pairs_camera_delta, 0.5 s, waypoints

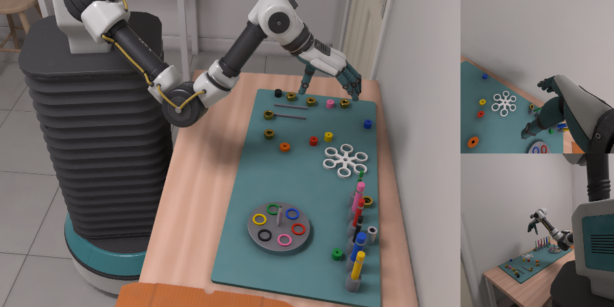R 224 -145 1170, 12 72 68, 98 3 -20, 96, tips 15 -12 123, 21 106 124, 4 106 125, -13 107 122, -28 104 102. Base. Camera 970, 0 -72 -69

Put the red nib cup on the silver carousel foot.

position x=-1 y=-22 z=+116 rotation rx=+0.9 ry=-0.7 rz=+8.7 | base forward=+0 left=+0 turn_left=+0.0
